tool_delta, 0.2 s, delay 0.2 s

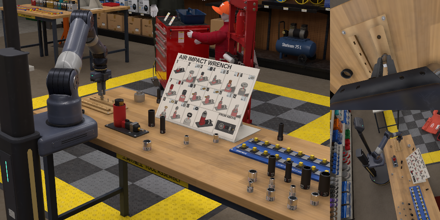R -339 774 2519, 1 100 -1, 68 0 73, 14. Base. Camera 833, 0 33 95, 100 0 0

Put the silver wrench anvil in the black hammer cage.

R497499430500500500486 B500500500
